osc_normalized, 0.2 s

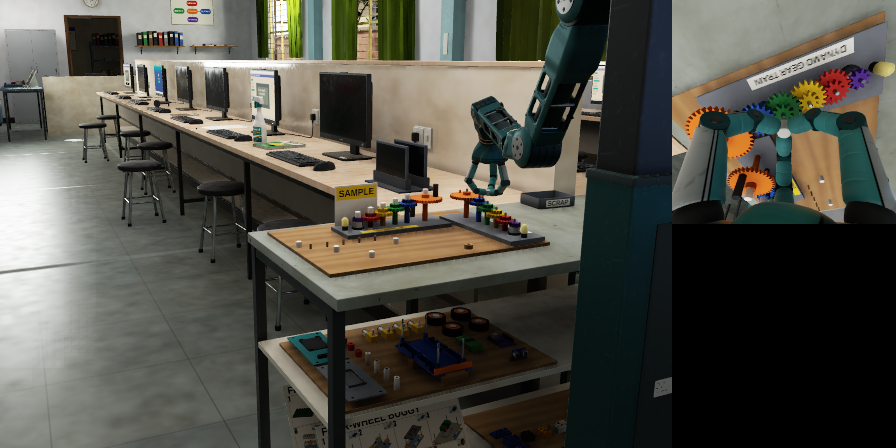R 541 -126 875, -1 0 -100, -67 75 1, 10, tips 0 -13 135, 12 7 135, -11 6 135. Base. Camera -960 968 1241, 89 -38 -24, -40 -92 0

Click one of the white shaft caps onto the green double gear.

[0.007, -0.009, -0.032, 0.000, 0.000, 0.000, 1.00, 0.000, -0.006, 0.003, 0.009, 0.006, 0.009, -0.009, 0.003, 0.006, 0.000, 0.000, 0.000]
